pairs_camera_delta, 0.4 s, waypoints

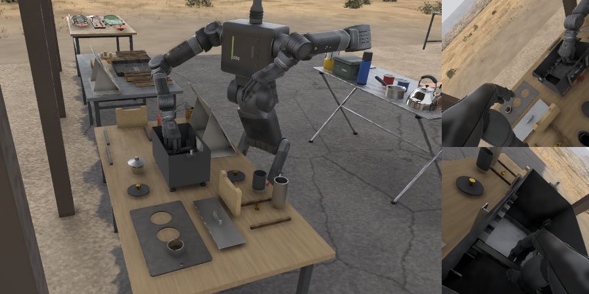R -215 11 1717, -7 87 50, 36 48 -80, 8, tips 15 34 124, 24 57 125, 6 57 125, -10 43 56, -22 42 51. L 140 -166 1308, -4 89 46, 99 -2 13, 96, tips 15 12 123, 21 -106 124, 4 -106 125, -13 -107 122, -28 -104 102. Base. Camera 883, 4 -89 -45

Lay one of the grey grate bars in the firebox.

R: position x=+0 y=-1 z=+0 grip=+3 thumb thumb_x=+0 thumb_y=-1 thumb_z=+0 index index_x=+0 index_y=+2 index_z=+0 middle middle_x=+0 middle_y=+2 middle_z=+0 ring ring_x=+0 ring_y=+0 ring_z=+0 little little_x=+0 little_y=+0 little_z=+0 | L: position x=+0 y=+0 z=+0 rotation rx=-0.1 ry=-0.5 rz=-0.1 | base forward=+0 left=+0 turn_left=+0.0
